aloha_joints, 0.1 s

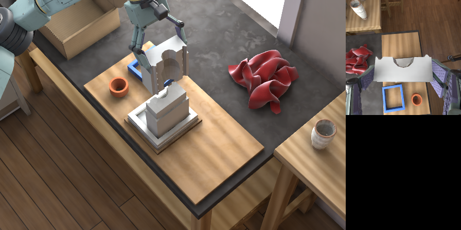R joints -16 102 62 70 63 102 49, 715 -283 301, -21 -45 -87, -90 43 -1, 102. Torso joints 584. Camera 28 -721 1365, 44 27 -86, 49 -87 -3
[-0.286, 1.774, 1.076, 1.227, 1.094, 1.786, 0.855, 0.85, 0.584]

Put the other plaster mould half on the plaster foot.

[-0.412, 1.736, 1.064, 1.336, 1.075, 1.779, 0.850, 0.75, 0.586]
